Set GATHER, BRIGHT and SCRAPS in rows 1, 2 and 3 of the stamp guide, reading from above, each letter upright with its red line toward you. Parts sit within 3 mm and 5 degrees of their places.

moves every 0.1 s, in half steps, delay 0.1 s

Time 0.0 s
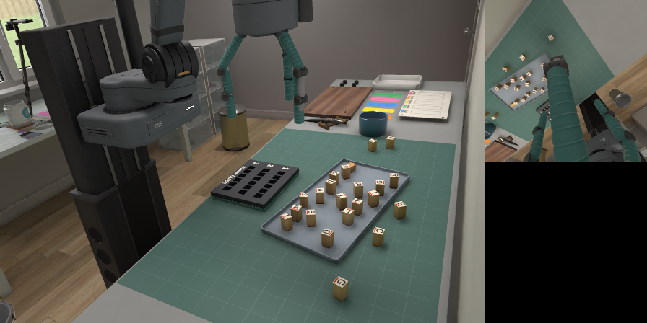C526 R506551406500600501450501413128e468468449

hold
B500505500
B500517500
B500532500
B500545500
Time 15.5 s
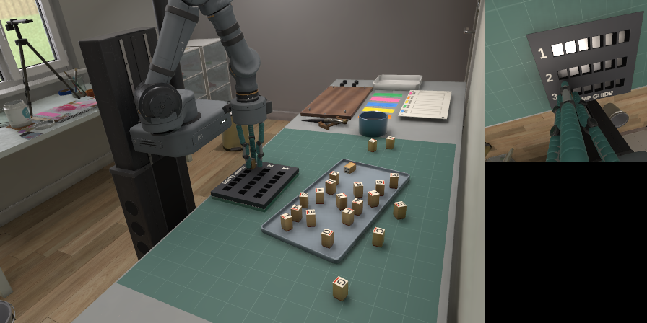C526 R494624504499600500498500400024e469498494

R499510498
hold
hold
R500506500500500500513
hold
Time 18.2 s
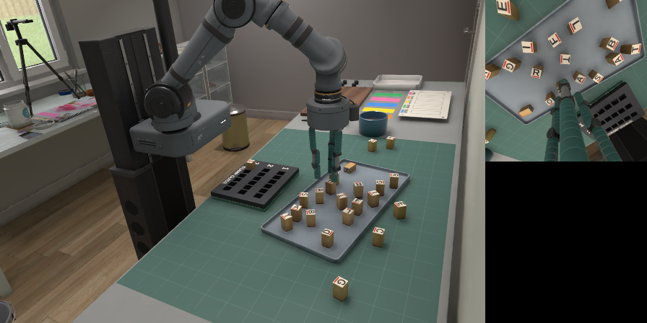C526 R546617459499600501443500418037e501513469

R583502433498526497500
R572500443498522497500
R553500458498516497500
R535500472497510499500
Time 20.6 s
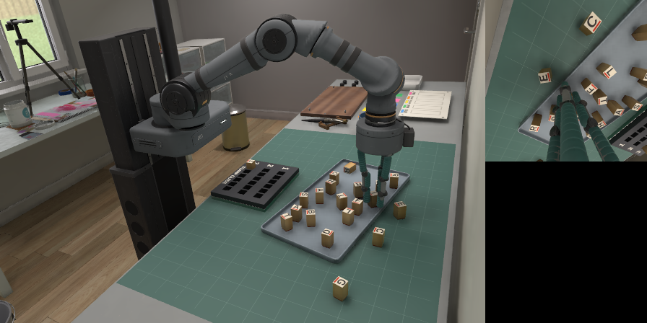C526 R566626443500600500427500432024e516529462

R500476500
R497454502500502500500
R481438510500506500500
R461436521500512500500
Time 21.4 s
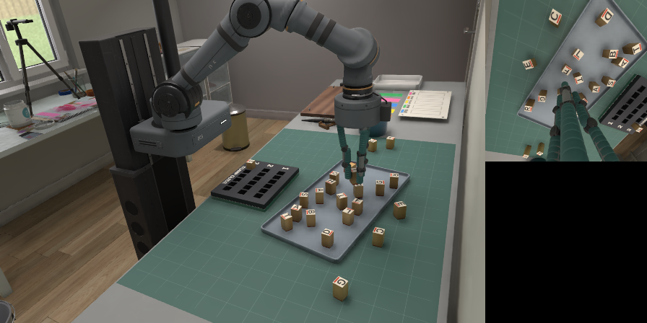C526 R550611452501600499416500446024e497510468

R394500560501532502500
R393500559501534502500
R393500559504534502500
R393502559504534502500
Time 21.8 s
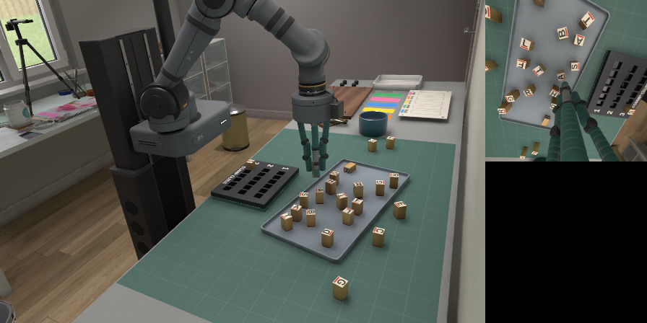C526 R528611465501600498405501468024e479501475

R394502560501534502500
R395500559501532502500
R404500554501528502500
R418506547502526503500
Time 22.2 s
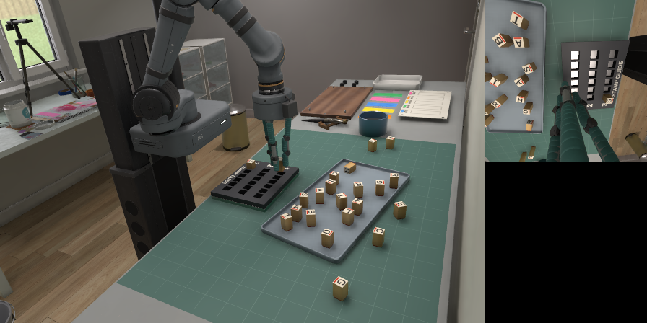C526 R505611478501600498400501492024e462494480

R441524534502520503500
R464540521502512503500e503512512
R483538511501506502500
R493524504502502499500
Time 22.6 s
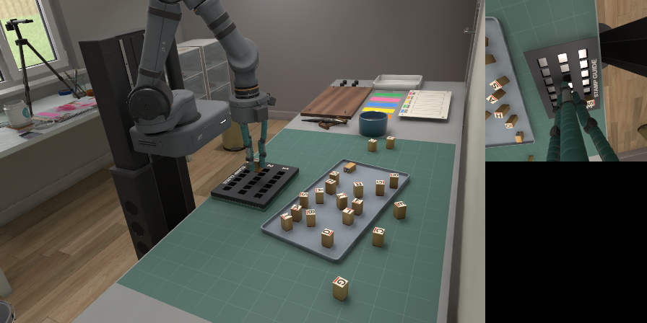C526 R493617484499600499400499505024e461496483

R500510500
hold
hold
hold
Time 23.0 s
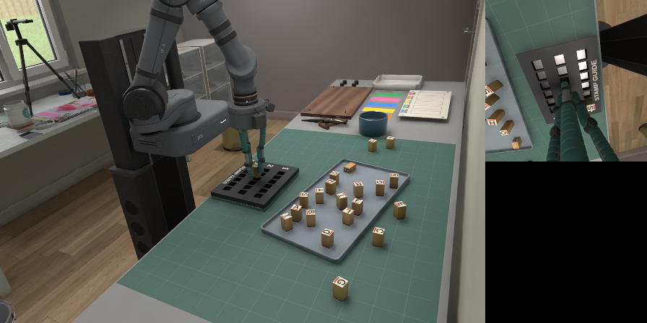C526 R493619485500600499400500505024e461496483

R500506500501496502500
R500512500501494502500
R501516502
R499516503
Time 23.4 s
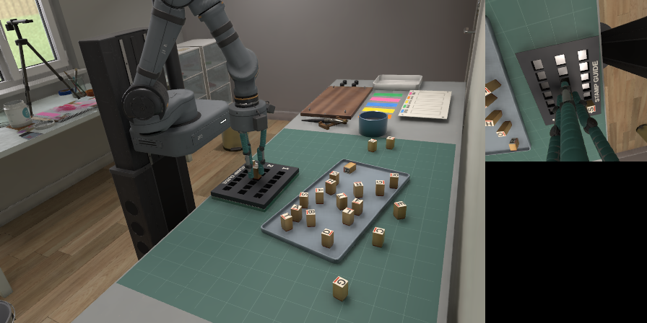C526 R493622485499600500400499503024e464497483

R498518501
R500520500
R500514500
hold
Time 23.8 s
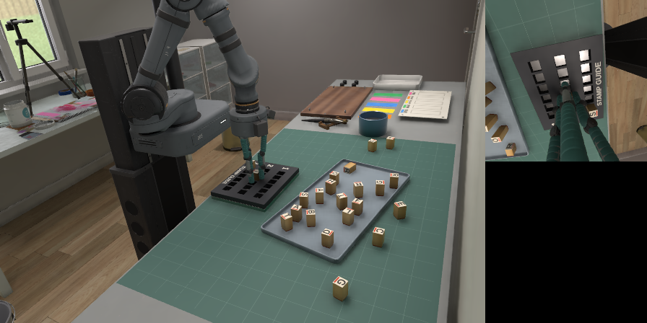C526 R493625485499600500400499503024e467499484

hold
R500502500500498500513
hold
hold
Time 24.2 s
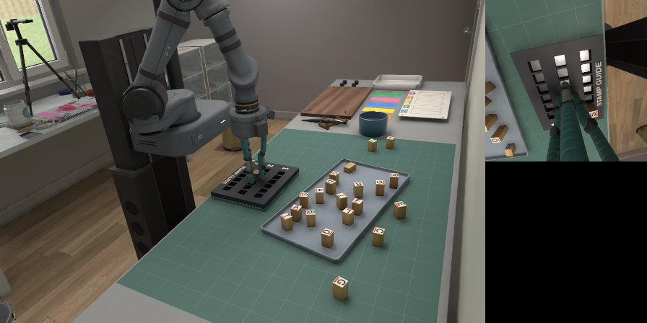C526 R493625485499600500400499502029e467499484

hold
hold
hold
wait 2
R500476500
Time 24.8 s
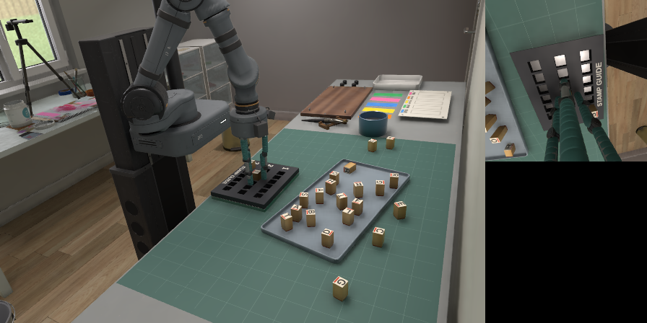C526 R493625485499600500400499502037e467499484

R502454499500498500500
R509456499500484500500
R520472501500466500500
R538486504502440499500
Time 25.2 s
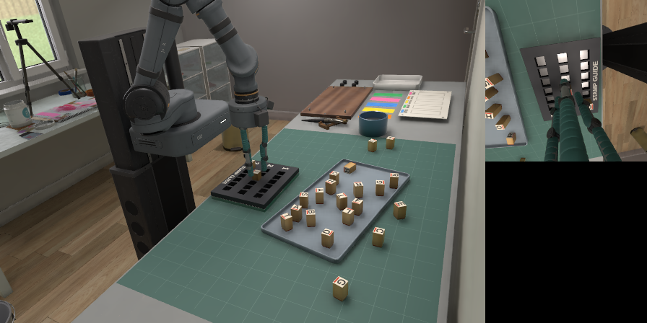C526 R495617485500600500401500489037e462495483

R548496504502420499500
R555500504500408500500
R558500505501402497500
R558500505501400497500
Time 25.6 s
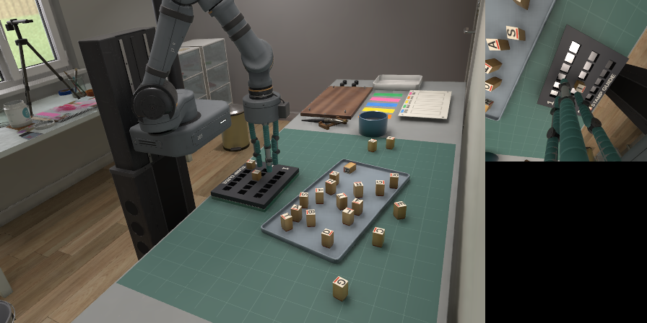C526 R507616486501600501428501430037e470496482

R557500503499400496500
R560500504499400496500
R560500504499400496500
R558502505498400494500
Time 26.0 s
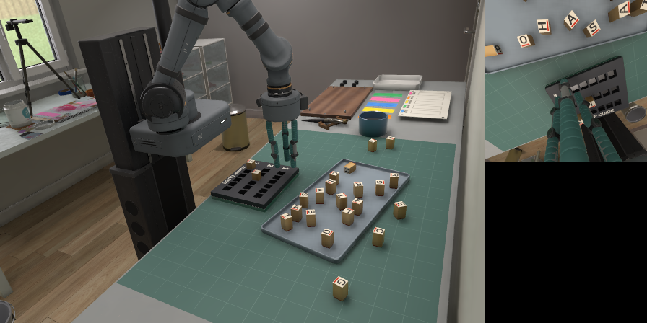C526 R520616487502600503495503400037e480499483

R558500505498400494500
R558500505497400495500e531516503
R560500504497400495500
R560500504497400495500
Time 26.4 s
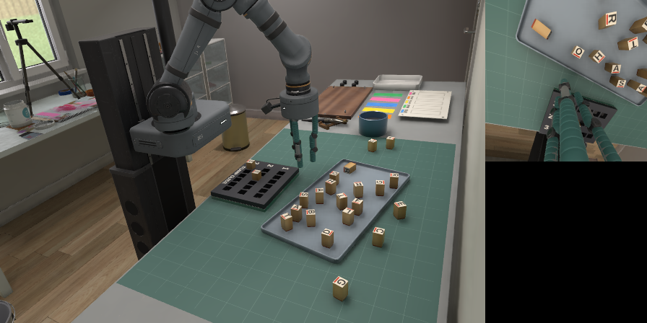C526 R532616488503600503565501424037e488502483

R560500504498400494500
R558500505497400492500
R557500503496400493500
R557500503496400493500
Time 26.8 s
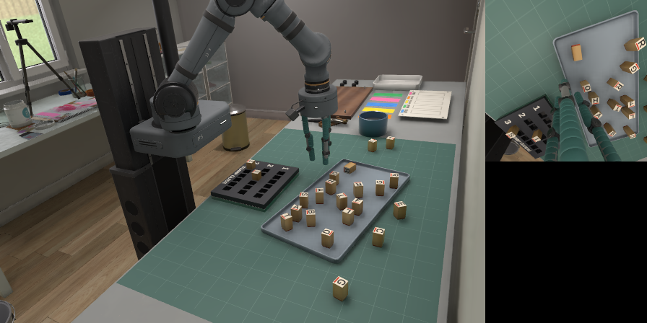C526 R545616488504600505599496488037e497506484

R558500505496402493500
R553500504496410493500
R545500504497424492500
R533500502498444494500
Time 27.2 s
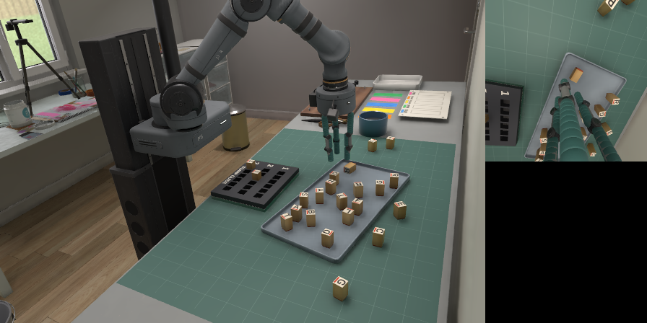C526 R557616489505600506585492552037e504509485

R522502500497462495500
R512506500498482497500
R503510501
R500506500500500500500
